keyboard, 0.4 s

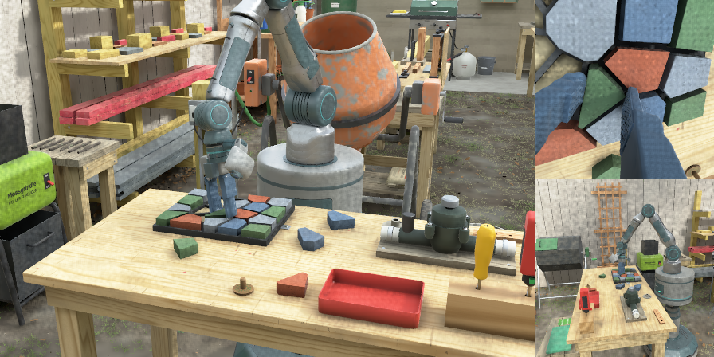R -100 580 1420, 15 98 -16, 68 -22 -70, 45. Base. Camera 625, 0 33 95, 100 1 0

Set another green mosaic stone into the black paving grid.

> d1 r1 z15
